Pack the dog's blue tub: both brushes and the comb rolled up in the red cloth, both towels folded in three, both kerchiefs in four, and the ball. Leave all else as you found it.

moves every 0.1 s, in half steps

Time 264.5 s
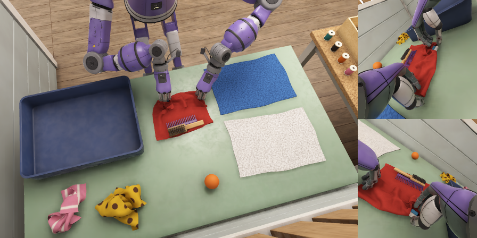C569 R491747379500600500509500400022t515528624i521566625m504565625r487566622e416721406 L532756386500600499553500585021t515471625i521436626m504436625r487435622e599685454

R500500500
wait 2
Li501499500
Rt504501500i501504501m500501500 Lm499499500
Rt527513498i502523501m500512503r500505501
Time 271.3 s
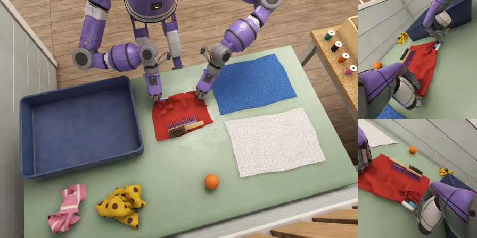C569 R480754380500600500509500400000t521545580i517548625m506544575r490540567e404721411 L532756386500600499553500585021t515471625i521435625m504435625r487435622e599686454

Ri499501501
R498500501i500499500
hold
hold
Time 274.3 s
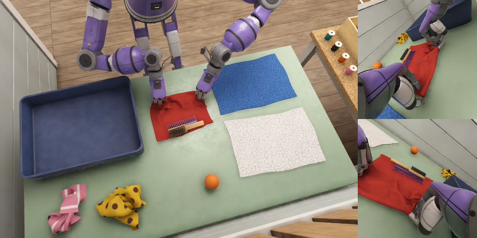C569 R484756377500600500509500400000t521544580i517547624m506544575r490540567e408721410 L532756386500600500553500585021t515471625i521436626m504435625r487435622e599685454

R485500506
R483500504
R483500504
R483500504 Lm501500501
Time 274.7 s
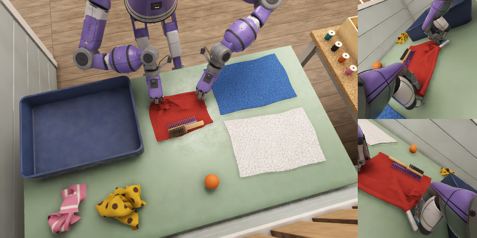C569 R481756378500600500510500400000t521544580i517547624m506544575r490540567e404721411 L532756386500600500553500585021t515471625i521436625m504435625r487435622e599685454

R483502504
R483502504
R482500502
R482500502
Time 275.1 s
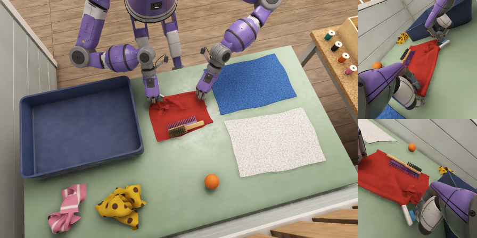C569 R477756379500600500509500400000t521544580i517547624m506544575r490540567e400720413 L532756386500600499553500585021t515471625i521436625m505436626r487435622e599685454

R485500503 Lm499499500
R491500501
hold
hold
Li501498500
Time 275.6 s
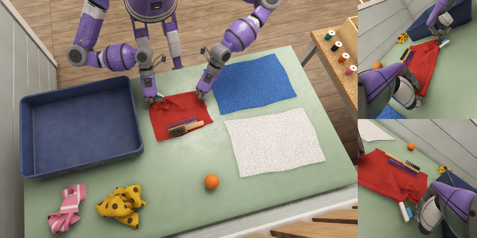C569 R475756379500600500510500400000t521544580i517547624m506544575r490540567e398719414 L532756386500600500553500585021t515471625i521436625m504435625r487435622e599685454

R500490500
R502474503
R503462505
R503458505 Li500499500
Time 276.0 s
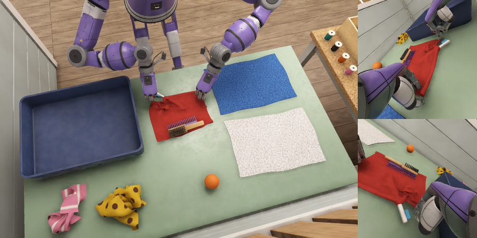C569 R475751380500600500509500400000t521544580i517547624m506544575r490540567e399718412 L532756386500600500553500585021t515471625i522435625m504435625r487435622e599685454

R502468503e508490483
R501484502e504492488
Re502496496 Li499500501
hold
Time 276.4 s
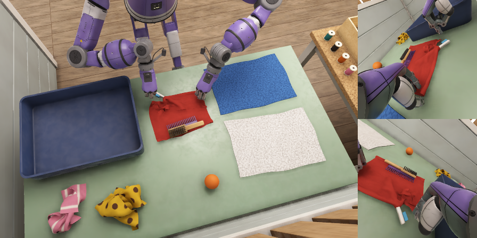C569 R476747380500600500509500400000t521544580i517547624m506544575r490540567e400717410 L532756386500600500553500585021t515471625i521435625m504435625r487435622e599685454

hold
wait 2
Rt500500502i500503501
Rt500499515i499513503m500500509r500499503
Rt497483536i498530504m499507529r499501522 Lm501499500
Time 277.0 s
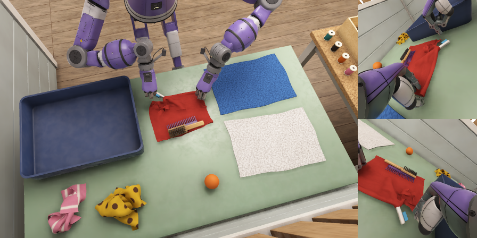C569 R476747380500600500509500400000t521545585i517551626m506543577r490540567e400717410 L532756386500600500553500585021t515471625i521435626m504435625r487435622e599685454

Rt495456541i501546501m498535546r498525549
Rt495447525i503545497m498554538r497552550 Li501499500
Ri503526497m499546519r498563528
Ri503515496m500525503r500537506
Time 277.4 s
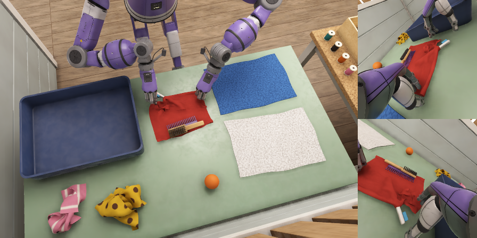C569 R476747380500600500509500400086t515494624i519597627m504592626r487587624e400717410 L532756386500600500553500585021t515471625i521435626m505435625r487435622e599685454

Rt500494499i502509498m500514500r500515498 Li500499500
Rr500508498 Lm499500501
Rr500506499
hold
